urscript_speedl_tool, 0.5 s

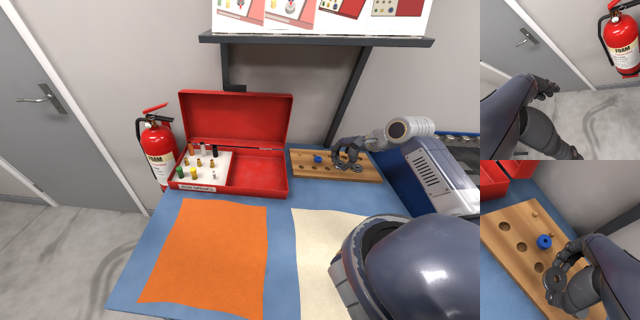R 366 441 472, 0 100 0, -23 0 97, 33, tips 15 22 124, 24 69 125, 6 70 125, -10 43 56, -22 42 51. L -480 175 209, 0 100 0, 41 0 -91, 96, tips 15 12 123, 21 -106 124, 4 -106 125, -13 -107 122, -28 -104 102. Base. Head -24 42. Camera 1353, 0 67 74, 100 0 0

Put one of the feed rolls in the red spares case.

speedl(in_tool([0.139, -0.002, -0.047, 0.00, -0.01, -0.26]), a=5) # right
rq_move(207) # right
set_thumb([0.000, 0.000, 0.000]) # right
set_index([0.000, 0.000, 0.000]) # right
set_middle([0.000, 0.000, 0.000]) # right
set_ring([0.000, 0.000, 0.000]) # right
set_little([0.000, 0.000, 0.000]) # right
speedl(in_tool([0.000, 0.000, 0.000, 0.00, 0.00, 0.00]), a=5) # left
rq_move(0) # left
set_thumb([0.000, 0.000, 0.000]) # left
set_index([0.000, 0.000, 0.000]) # left
set_middle([0.000, 0.000, 0.000]) # left
set_ring([0.000, 0.000, 0.000]) # left
set_little([0.000, 0.000, 0.000]) # left
set_base([0.000, 0.000, 0.000])
set_head([0.00, 0.00])
